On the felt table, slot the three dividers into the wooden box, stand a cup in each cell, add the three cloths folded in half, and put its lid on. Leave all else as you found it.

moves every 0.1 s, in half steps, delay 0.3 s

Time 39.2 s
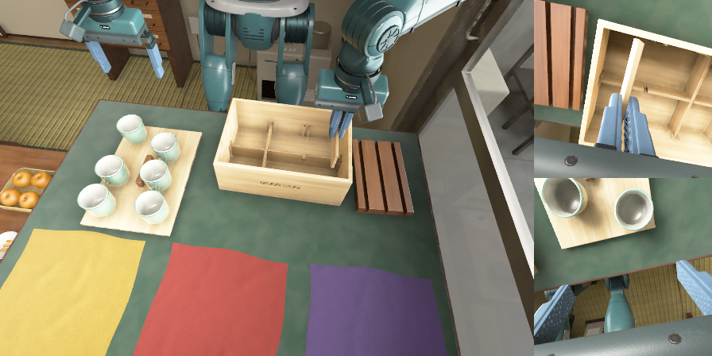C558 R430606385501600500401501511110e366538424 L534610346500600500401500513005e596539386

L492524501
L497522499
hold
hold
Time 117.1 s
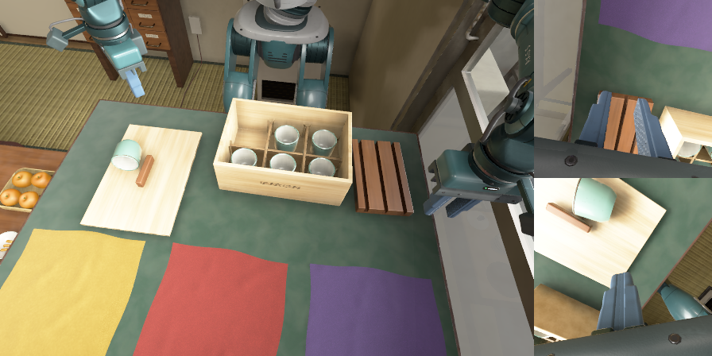C558 R435609371500600500440500580000e382554424 L573608303500600500401500512026e604555372

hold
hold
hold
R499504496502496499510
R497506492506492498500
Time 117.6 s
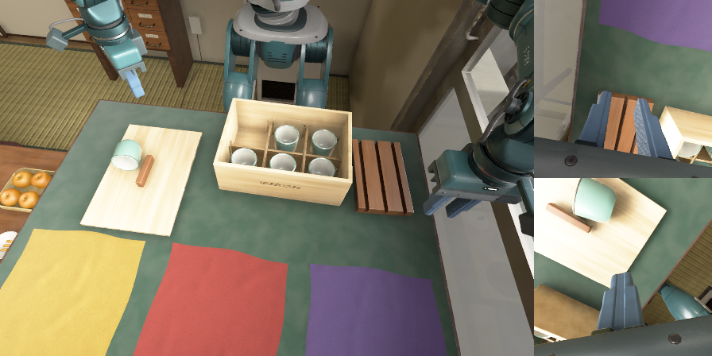C558 R435609370500600500440500580000e382555424 L573608303500600500401500512026e603555372

R495508485509486495500
R493510479511480494507
R491512474514476493500
R488514472516474492508
R487516470518472491500
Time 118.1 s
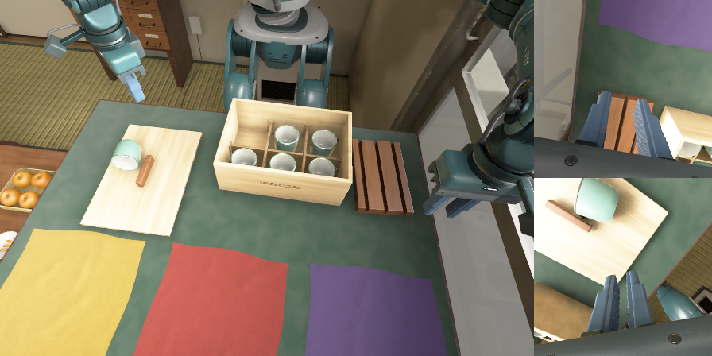C558 R434610369501600504436498576010e382555423 L573608303500600500401500512026e603556372

R487514470518472491508
R487514470516472492500
R487514470516472492508
R487514469516472492500
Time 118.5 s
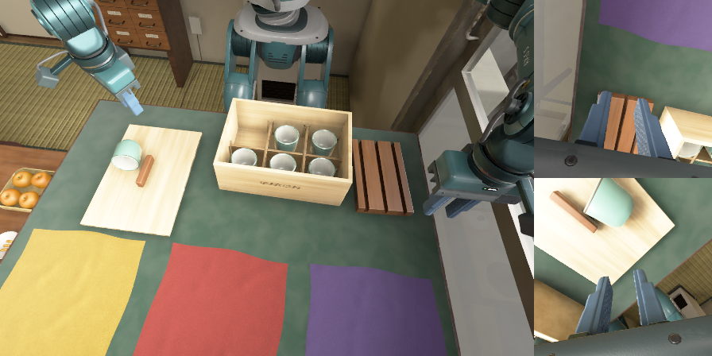C558 R432613363505599516422494563025e385556416 L573608303500600500401500512026e603556372

R486514471516472492508
R486514471516472492500
R485514469516472492508
R485514469516472492500
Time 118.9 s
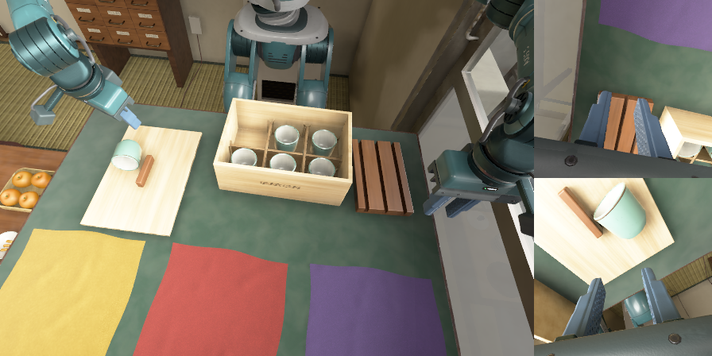C558 R429616357507595529411493544041e391558408 L573608303500600500401500512026e603556372

R486514471517472494508
R487514475517470494500
R488514477516472492507
R488514485516474492500
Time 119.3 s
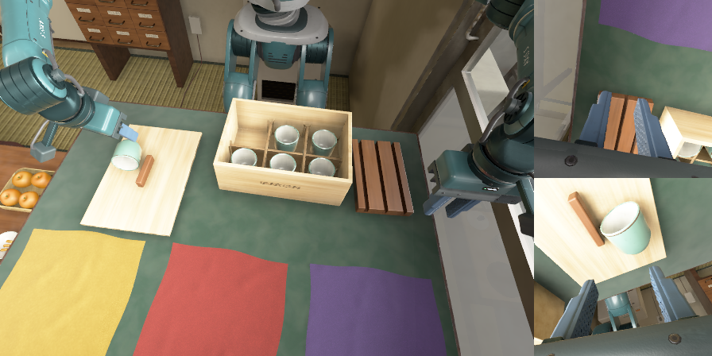C558 R426619350505591542403494524056e399561398 L573608303500600500401500512026e603556372

R490514489514476493500
R492522494509484497500
R491534499504492499500
R493540511
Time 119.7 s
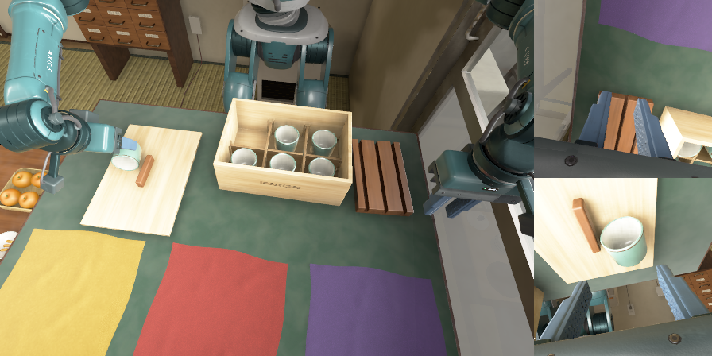C558 R424622346501584554400498504071e410564390 L573608303500600500401500512026e603556372

R496538518
R498528520
R499520515
R501512508
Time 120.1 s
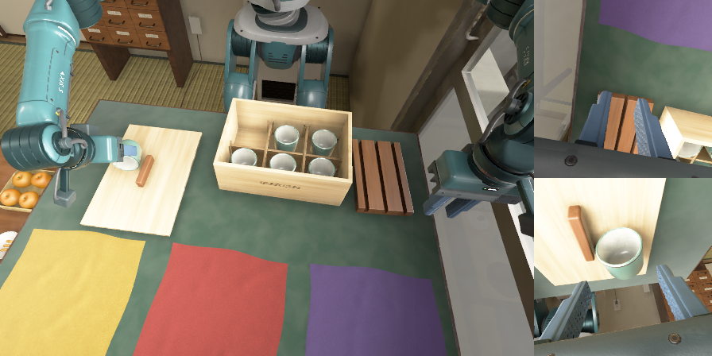C558 R422628346498582558400500496071e414568388 L573608303500600500401500512026e603556372

hold
hold
hold
R499506504
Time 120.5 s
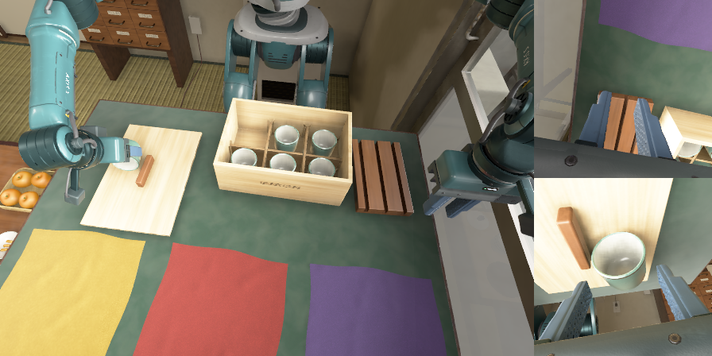C558 R422633349498582557400500496071e410570390 L573608303500600500401500512026e603556372

R501512508
R500518511
R500518511500500500497
R498518513
R498518513
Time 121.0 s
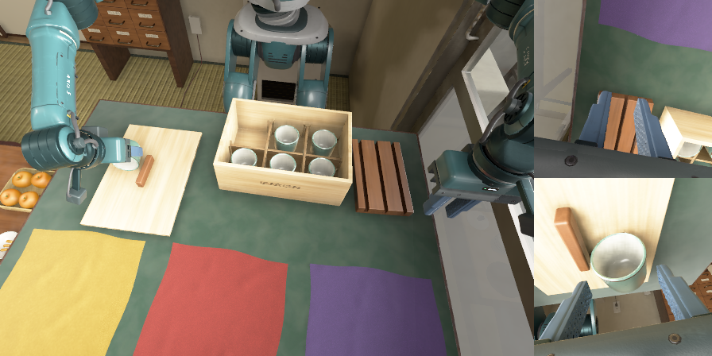C558 R422634350498582557400500496071e409570390 L573608303500600500401500512026e603556372

R500518513
R501516510
R500508506
hold
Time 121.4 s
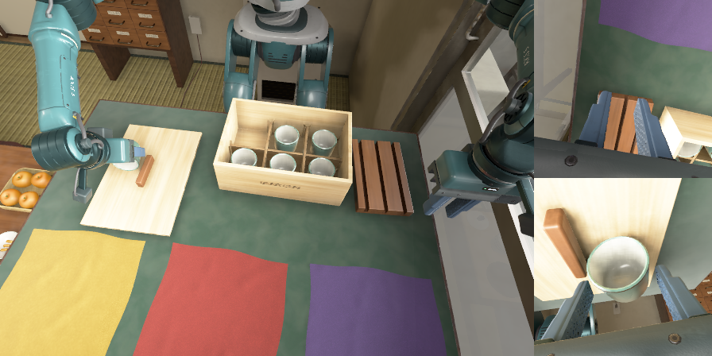C558 R422638352498582557400500496068e408572392 L573608303500600500401500512026e603556372

R500500500
hold
R500500500500500500495
hold
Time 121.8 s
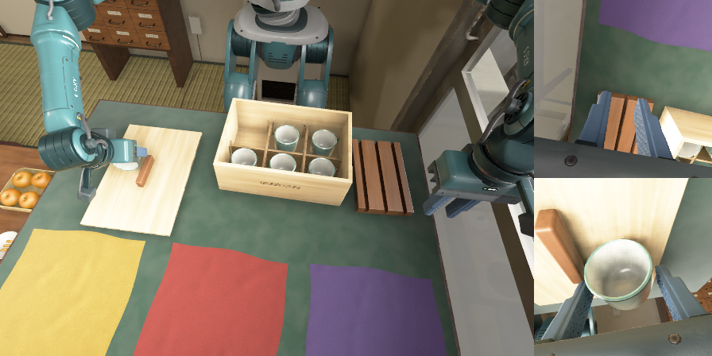C558 R422640354498582557400500496068e407572393 L573608303500600500401500512026e603556372

hold
hold
R500500500500500500495
hold
R500500500500500500493
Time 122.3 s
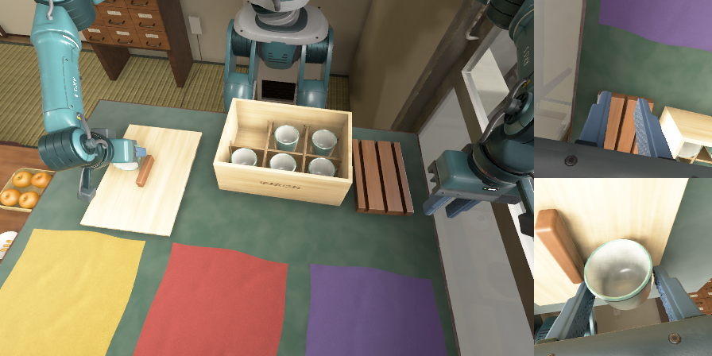C558 R422640354498582557400500496063e407572393 L573608303500600500401500512026e603556372

hold
R500500500500500500490
R500500500500500500490
R500500500500500500490
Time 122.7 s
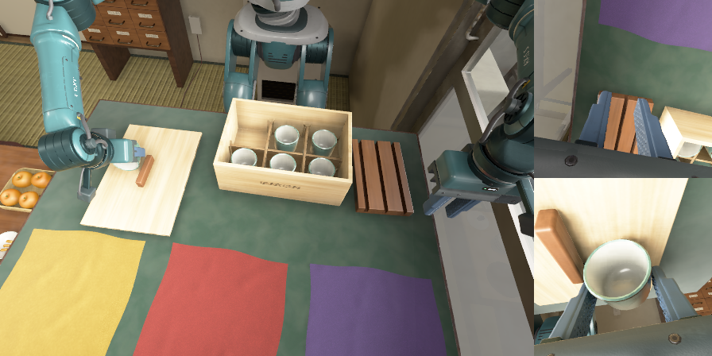C558 R422640354498582557400500496058e407572393 L573608303500600500401500512026e603556372

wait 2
R500494500
R500488500
R500484500
R500484500
R499486496496500499500
R499488492489500500500
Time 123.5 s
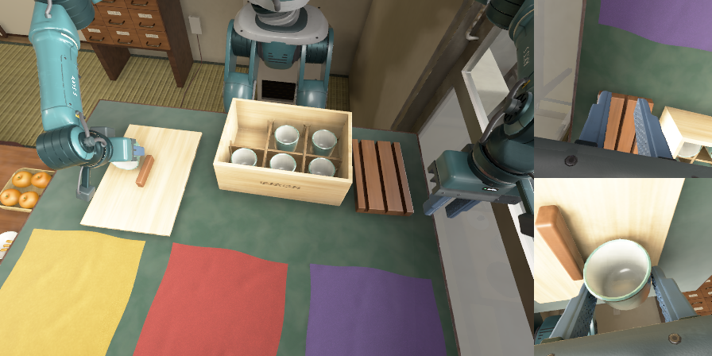C558 R422639354498582557400500496058e406572393 L573608303500600500401500512026e603556372

R498494488481500500500
R496498482472500499500e469478526
R496500478466500499500
R496500478465500497500
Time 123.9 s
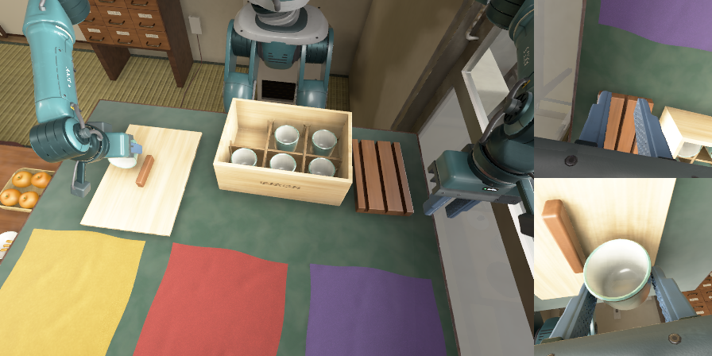C558 R421636353498585553400500496058e404570394 L573608303500600500401500512026e603556372

R496502478465500497500
R496500478466500499500
R496500478466500499500
R496500478465500497500
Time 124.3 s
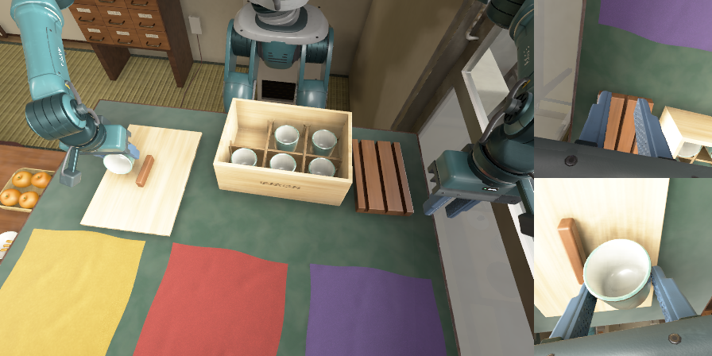C558 R421636349499595531400500496058e398567400 L573608303500600500401500512026e603555372

R496500478465500497500
R496500478466500499500
R496500478466500499500
R496500478466500499500
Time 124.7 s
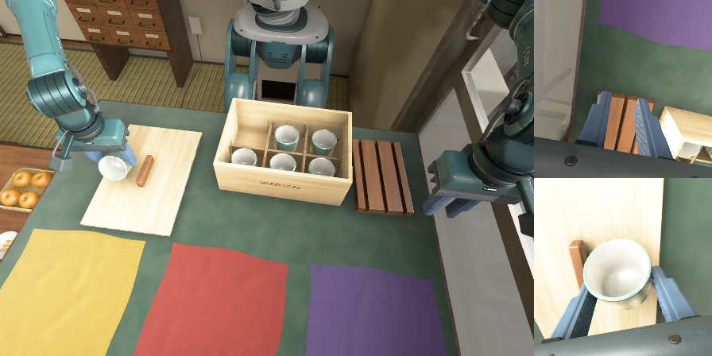C558 R420636344500600506400500496058e391566407 L573608303500600500401500512026e603555372

R496500478466500499500
R496500476466500499500
R496500476465500497500
R496500478465500497500
